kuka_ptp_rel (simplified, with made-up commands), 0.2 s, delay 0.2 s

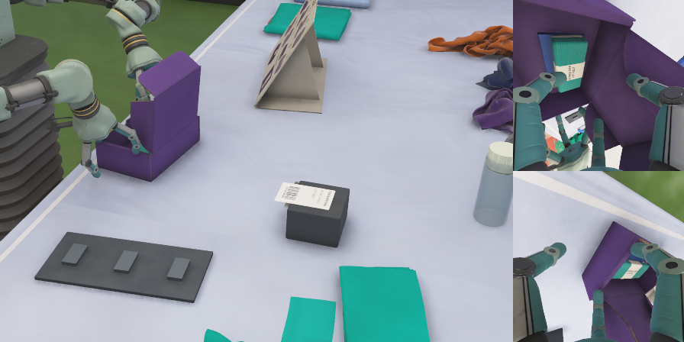R joints 82 44 -87 106 -109 78 137, 492 -119 872, 6 41 -91, 15 90 42, 101, tips 0 -58 147, 50 30 147, -51 29 147. L joints 74 37 -77 120 -152 80 97, 544 52 922, 55 -41 -73, 75 63 20, 96, tips 0 53 147, 50 -29 147, -50 -29 147. Torso joints 307. Base. Camera 1204 -1349 1656, -24 82 -51, 95 30 3

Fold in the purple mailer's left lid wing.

R: GRIP(98.7)
R: SET_middle({middle_x 1.0, middle_y 1.5, middle_z -1.2})
L: PTP_REL {A1 0.08, A2 -0.58, A3 -0.07, A4 -1.46, A5 0.50, A6 -0.56, A7 -1.22}
L: GRIP(98.7)
L: SET_thumb({thumb_x 0.0, thumb_y 1.0, thumb_z 0.0})
